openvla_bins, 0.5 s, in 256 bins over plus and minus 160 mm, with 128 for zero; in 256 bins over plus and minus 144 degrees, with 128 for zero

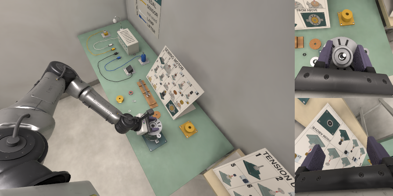R 479 573 395, 12 36 93, -99 8 10, 94. L 34 140 724, 78 14 61, 21 86 -47, 47. Base. Head 45 61. Camera 1731, 0 -48 -88

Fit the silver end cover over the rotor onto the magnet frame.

128 128 128 128 128 128 255 128 134 139 128 128 128 102 128 128 128 128 128
